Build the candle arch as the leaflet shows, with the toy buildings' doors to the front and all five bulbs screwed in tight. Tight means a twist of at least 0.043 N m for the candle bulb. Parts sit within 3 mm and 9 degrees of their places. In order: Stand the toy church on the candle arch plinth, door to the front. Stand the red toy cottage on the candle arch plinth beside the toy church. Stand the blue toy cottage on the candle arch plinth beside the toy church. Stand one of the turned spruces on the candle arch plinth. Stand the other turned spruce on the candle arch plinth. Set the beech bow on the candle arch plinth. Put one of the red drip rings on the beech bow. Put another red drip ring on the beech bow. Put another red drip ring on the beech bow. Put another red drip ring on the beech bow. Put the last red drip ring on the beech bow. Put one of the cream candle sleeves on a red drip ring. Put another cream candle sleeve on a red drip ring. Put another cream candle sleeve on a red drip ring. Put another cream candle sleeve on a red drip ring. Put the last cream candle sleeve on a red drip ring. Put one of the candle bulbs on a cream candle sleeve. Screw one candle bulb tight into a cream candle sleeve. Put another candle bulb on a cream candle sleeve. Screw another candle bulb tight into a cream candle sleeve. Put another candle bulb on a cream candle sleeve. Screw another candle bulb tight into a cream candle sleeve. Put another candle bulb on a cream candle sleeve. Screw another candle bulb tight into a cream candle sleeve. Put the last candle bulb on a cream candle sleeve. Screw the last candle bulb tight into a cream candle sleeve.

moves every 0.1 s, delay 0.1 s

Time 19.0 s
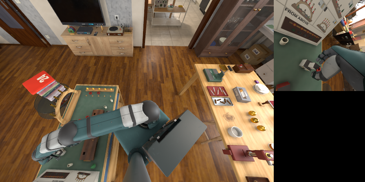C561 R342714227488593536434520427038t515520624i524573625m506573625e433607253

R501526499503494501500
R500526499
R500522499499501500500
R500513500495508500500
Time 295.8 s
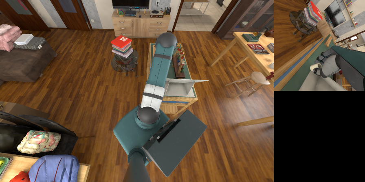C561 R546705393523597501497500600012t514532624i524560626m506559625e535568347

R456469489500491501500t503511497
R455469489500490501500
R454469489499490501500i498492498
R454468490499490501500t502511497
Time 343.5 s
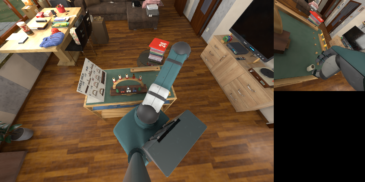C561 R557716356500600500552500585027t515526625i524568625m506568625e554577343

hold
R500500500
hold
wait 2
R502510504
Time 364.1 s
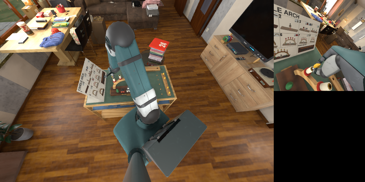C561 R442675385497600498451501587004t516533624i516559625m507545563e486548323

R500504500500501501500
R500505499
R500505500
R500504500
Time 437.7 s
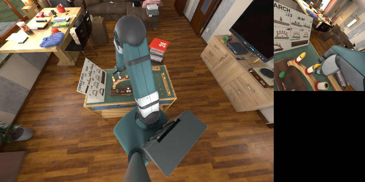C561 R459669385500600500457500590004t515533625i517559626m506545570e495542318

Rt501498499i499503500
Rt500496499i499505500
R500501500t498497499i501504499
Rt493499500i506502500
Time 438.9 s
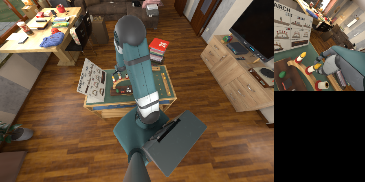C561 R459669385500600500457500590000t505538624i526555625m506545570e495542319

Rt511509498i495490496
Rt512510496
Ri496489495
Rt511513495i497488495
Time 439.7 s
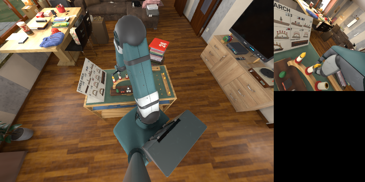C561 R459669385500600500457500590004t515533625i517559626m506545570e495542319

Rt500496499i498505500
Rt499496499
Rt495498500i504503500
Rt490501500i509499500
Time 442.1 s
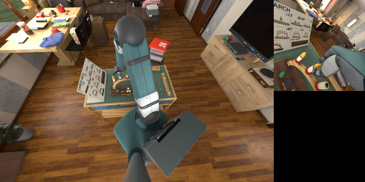C561 R459669385500600500457500590010t516529624i516564626m506545570e495542319

Rt488506500i511495500
Rt494507499i505493499
Rt503510499i499490498
Rt509513498i494487496
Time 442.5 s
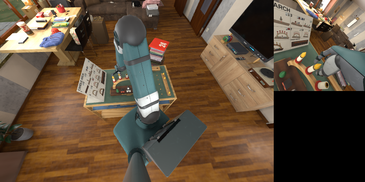C561 R459669385500600500457500590003t503534624i528559626m506545570e495542319

Rt510513498i494487496
Rt511508499i495491497
hold
R501501500t511508498
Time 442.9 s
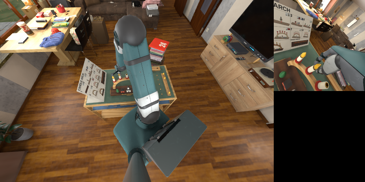C561 R459669386500600501457500590000t505538624i525556626m506545570e495542319

Rt511510497i497490496
Ri496490495
Ri496489495
Rt509512496
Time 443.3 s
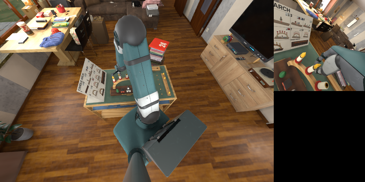C561 R459669386500600501457500590002t509535625i522558626m506545570e495542319

hold
hold
Rt502510496i500491496
Rt499501499i501499499
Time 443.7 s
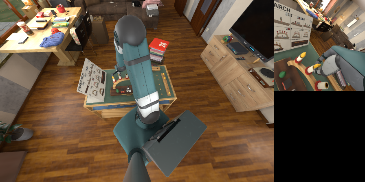C561 R459669385500600501457500590004t513534625i520559626m506545570e495542319

Rt497496500i501505500
Rt498496500
Rt500497500i498503500
Rt503498500i496502500
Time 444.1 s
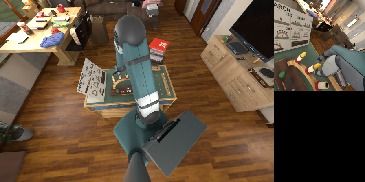C561 R459669385500600500457500590008t510531625i521563626m506545570e495542319

Rt505499500i496501500
Rt499500500i501500500
Rt501500500i499500500m500499502
Rt502500500i498500500m500499504
Rm500499504
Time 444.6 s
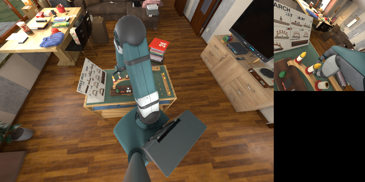C561 R459669385500600500457500590011t512529625i518564626m506545571e495542319

Rt502506500i499495500
hold
Ri500494500
Rt500502499i500497499
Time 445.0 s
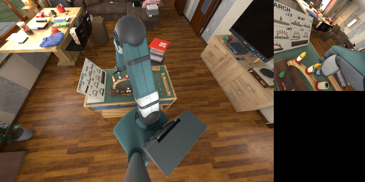C561 R459669385500600500457500590006t515532625i516562626m506544574e495542319

Rt500507497i501492497m500500498
Rt501512496i502488496m500500497
Rt501513496i502488496m500500497
Rm500500497
Rm500500497
Rm500500497
Rm500500497
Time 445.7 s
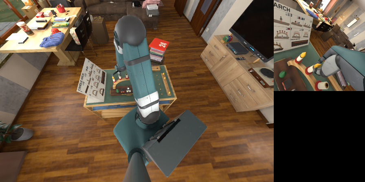C561 R459669385500600500457500590004t515533624i516560625m506544570e495542319

Rt501506498i501494498m500500502
Rt500496500i500504500m500500504
Rt498495500i501505500m500500505
Rt494497500i505503500m500501504
Rt490502500i510499500
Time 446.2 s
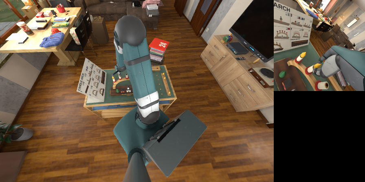C561 R459669385500600500457500590008t515530624i516563625m506544572e495542319

Rt488505500i511495500m500500502
Rt492507500i507493500m500500502
Rt500509500i501492499
Rt508512499i496488497
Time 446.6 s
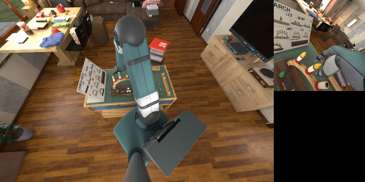C561 R459669385500600500457500590004t502533624i528560626m506545575e495542319

Rt511513498i494487496
Rt511507499i495491497m500500501
hold
Rt511507498i495491496
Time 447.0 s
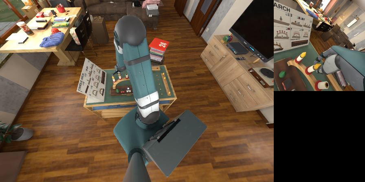C561 R459669385500600501457500590000t505539624i526555625m506545576e495542319

Rt511509497i495491496
Rt512510496i495490495
Ri496490495
Rt513512496i496489496
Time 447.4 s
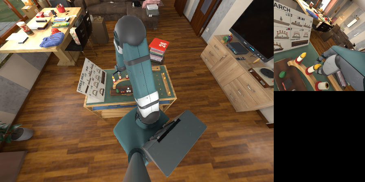C561 R459669385500600500457500590000t506536624i522557625m506545577e495542319

Rm500501501
hold
R502500501t510512496i500490496
Rt508504498i499498498
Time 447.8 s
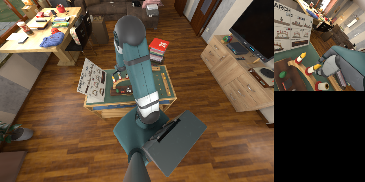C561 R459669385500600501456500590003t508533624i517558625m506545578e495542319

Rt508497500i498506500
Rt507496500i499507500
Ri499506501
Rt501498500
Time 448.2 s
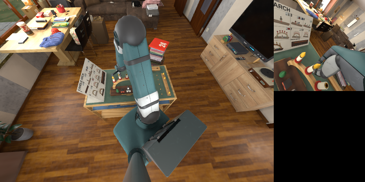C561 R459669386500600501457500590009t515530624i515562625m506546578e495542319

R500500500i500501500
hold
Rm500499499
Rt499500500m500498497
Rm500498497
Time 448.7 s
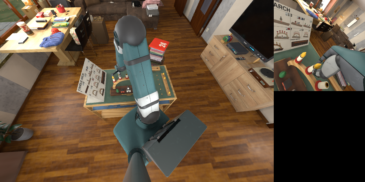C561 R459669386500600500457500590012t516528624i515565625m506546578e495542319

R501497500t500498500i500503500m500499498
R501488500
R501480500m500500499
R504480501500501500500t500499500
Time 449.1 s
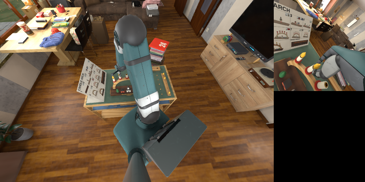C561 R459667385500600500457500590013t515527624i515567625m506544575e496541317

R510485503500503500500
R520491506499505500500
R530495508500507500500
R541501510500510500500
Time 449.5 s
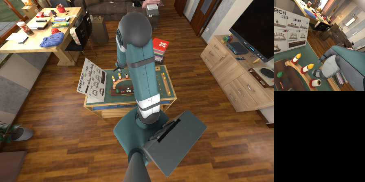C561 R463661387500600500460500592015t515526624i515568625m507544574e499538313

R550505512500512500500
R555508514500513500500
R556510514500513500500
R555513514500513500500
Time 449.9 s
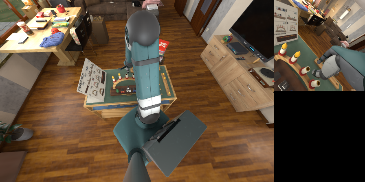C561 R481662391500600500475500597015t515526624i515568625m507544574e505538315

R553516514500513499500
R553521514500512499500
R553525513500512499500
R553527512500512499500
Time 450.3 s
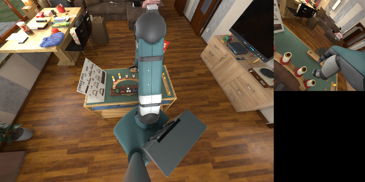C561 R502669396500600500493500600015t515526624i515568625m507544574e511541322

R553527513501512499500
R553528512501511499500
R553528512500511499500
R552528512500511500500
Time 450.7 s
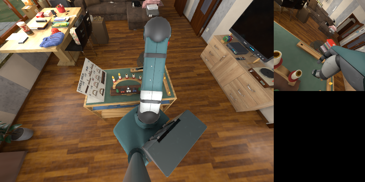C561 R522680401500600500510500600015t515526624i515568625m507544574e519549332

R552528512501511500500
R552527512501510499500
R552527512500509499500
R551528512500509499500
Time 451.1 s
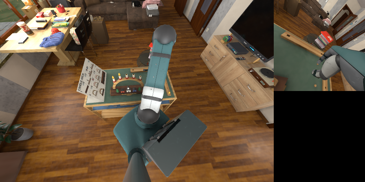C561 R542691406500600500525500597015t515526624i515568625m507544574e530559341

R551528512501509499500
R551528512501509499500
R551527511500508500500
R548526511500507500500
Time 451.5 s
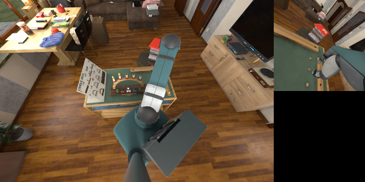C561 R562702411500600500537500593015t515526624i515568625m507544574e541571346

R543524510501506499500
R537520508501505499500
R531516506501505500500
R524512505
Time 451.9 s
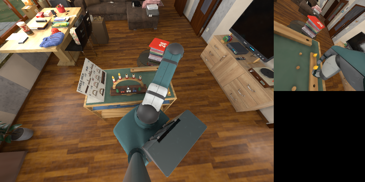C561 R580712415500600500545500589015t515526624i515568625m507544574e550583349

R517509504500502499500
R509505502
hold
hold
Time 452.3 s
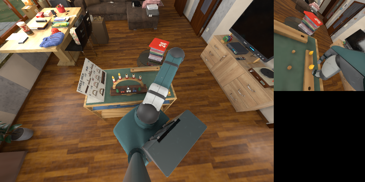C561 R587716417500600500548500588015t515526624i515568625m507544574e554589349

hold
hold
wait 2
R502507506
R504515511500500500500
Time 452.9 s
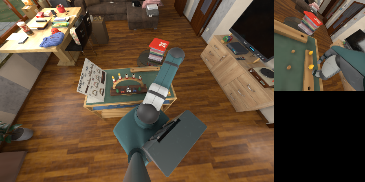C561 R587716417500600500548500588015t515526624i515568625m507544574e554589349

R504522509
R502523505
R500521501
R500517500
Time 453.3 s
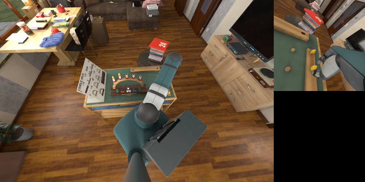C561 R588725421500600500548500588015t515526624i515568625m507544574e555597351

R500510500
hold
hold
hold
R499500499t500504500i500496500
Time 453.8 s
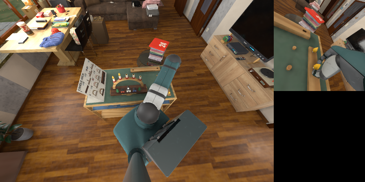C561 R588728421500600500548500588015t515526624i515568625m507544574e555602352

hold
Ri500496500
Rt500503500i500496500
Rt499503500i500496500
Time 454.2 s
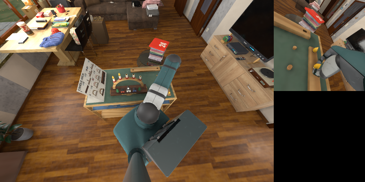C561 R588728420500600500548500588009t516530624i515563625m507544574e555601352

Ri500496500
Rt500499500i500499500
Rt501504499i501495498m500500499
Rt502511497i502489496m500500497
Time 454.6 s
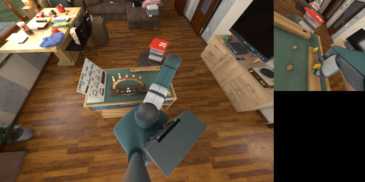C561 R588728420500600500548500588007t515531624i515561625m507544574e555601352

Rt501516495i502486495
Ri502488496m500500497
Ri502487496m500500497
Rt502514496m500500497
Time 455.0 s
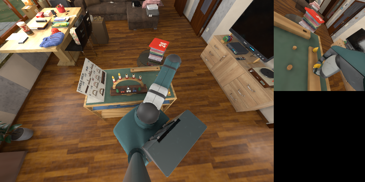C561 R588728420500600500548500588004t515533624i516560625m507544571e555601352

R500498500t502513496m500500497
R499490500m500500497
R497481499
R490476497500499500500m500500497
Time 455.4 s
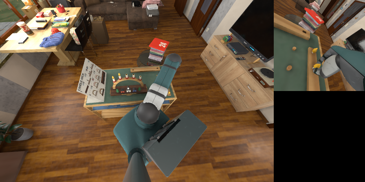C561 R588726420500600500548500588004t515533624i516560625m507544567e555600351

R482474494500497500500
R471473491499496500500m500500497
R462471489499495500500
R456470488499494500500
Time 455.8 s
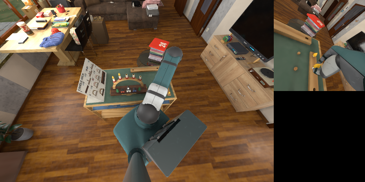C561 R579715417500600500544500590004t515533624i516560625m507544564e551588350

R453470487499493500500
R453471487499492500500
R452471487499492501500
R451470487499492501500
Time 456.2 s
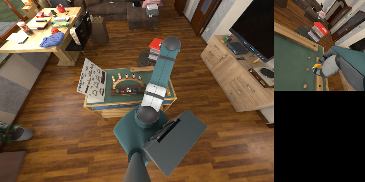C561 R561703412501600500534500594004t515533624i516560625m507544563e542573347

R451470486499492501500
R451470487499491500500
R451470487499490500500
R451470487498490501500
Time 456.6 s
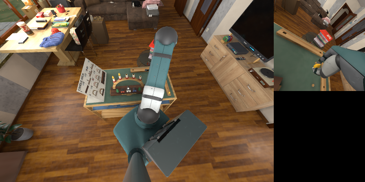C561 R542690406501600499523500597004t515533624i516560625m507544563e531560341

R451471487498490501500
R451470487499490501500
R451470487499490501500
R450470487499489500500
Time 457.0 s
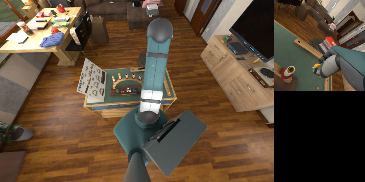C561 R523678401501600498509502600004t515533624i516560625m507544563e521549332

R450470487499488500500
R449471486499488500500
R448473486499488501500
R448476486499488501500
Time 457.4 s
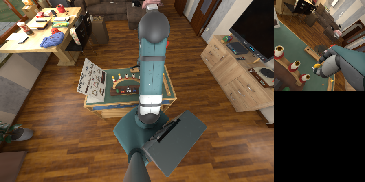C561 R504666395501600497493503600004t515533624i516560625m507544563e513540320

R449481486499488500500
R453488487499489500500
R457494489499490500500
R465499491499492500500
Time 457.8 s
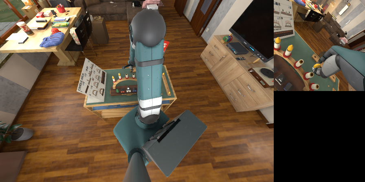C561 R486659390502600497477503597004t515533624i516560625m507544563e507536312

R473504493500494500500
R482509495500496501500
R490511497
hold
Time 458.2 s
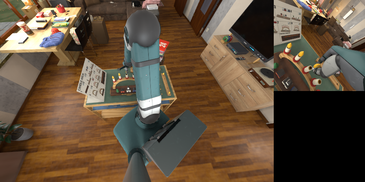C561 R477661387502600497469504595004t515533624i516560625m507544563e504537312

R498503500
R499500500
hold
hold
hold
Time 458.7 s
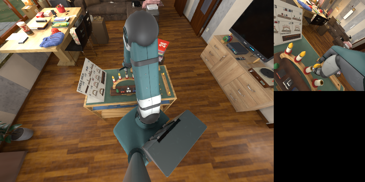C561 R476663387502600497469504595004t515533624i516560625m507544563e503538314

hold
R501500500501500500500
R502500500504500501500
R502501500505501502500
R501502500
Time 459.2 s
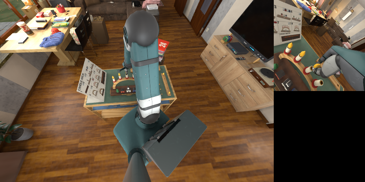C561 R476663387501600500469500595004t515533624i516560625m507544563e503537313

R500504500
R500505500
R500505500
R500505499
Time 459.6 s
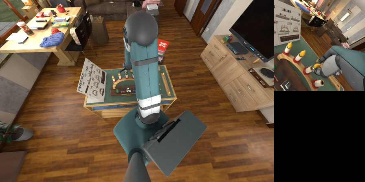C561 R476664387500600502470499595004t515533624i516560625m507544563e503538314

R499504500
R499502500499500500500
R499500500
R499500499499500500500
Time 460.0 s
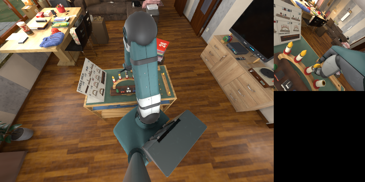C561 R476666387500600501470499595004t516533624i516560625m507544563e502539316

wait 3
Rt501507498i501494498m500500501
Rt500496500i500504500m500500502
Rt498495500i501505500m500500503
Rt494497500i505503500m500500503
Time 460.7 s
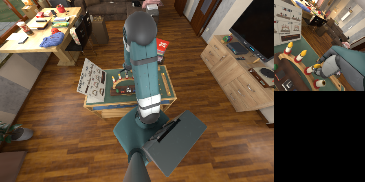C561 R476666387500600500470500595007t515531624i516562625m507544565e502539316

Rt490501500i510499500
Rt489505500i511495500m500500502
Rt492507500i507493500
Rt500509500i501492499m500500502
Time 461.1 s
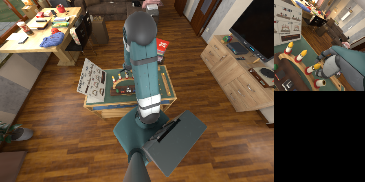C561 R476666387500600500470500595006t504532624i527561625m507544568e502539316

Rt507512499i495488497
Rt511513497i494486495
Rt512508499i495490497
Rt511507498
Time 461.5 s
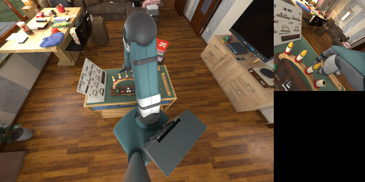C561 R476666387500600500470500595000t505538624i526555625m507544569e502539316

Rt511508498i495490496m500500501
Rt511510497
Rt511511496i495489495
Rt511513495
